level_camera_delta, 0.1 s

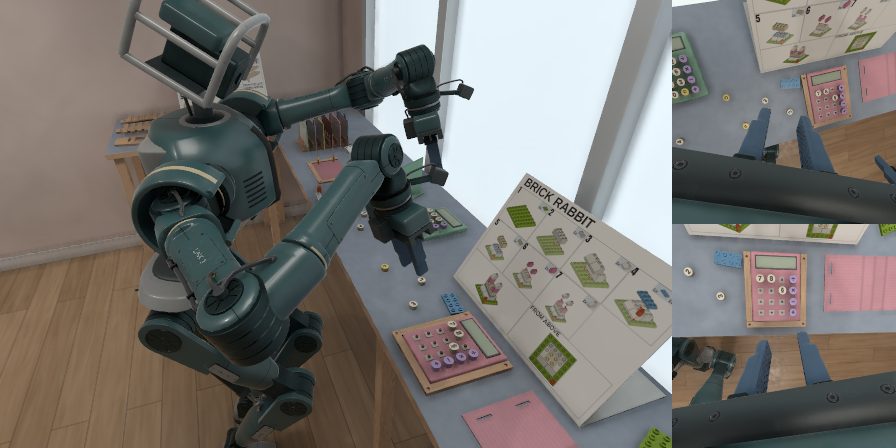R 117 465 583, 31 95 -3, 49 -18 -85, 31. L 196 399 809, 27 95 -15, -14 -12 -98, 31. Base. Camera 715, -2 55 84, 100 3 0

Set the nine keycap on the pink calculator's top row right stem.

R500500500 L500500500 B496530537
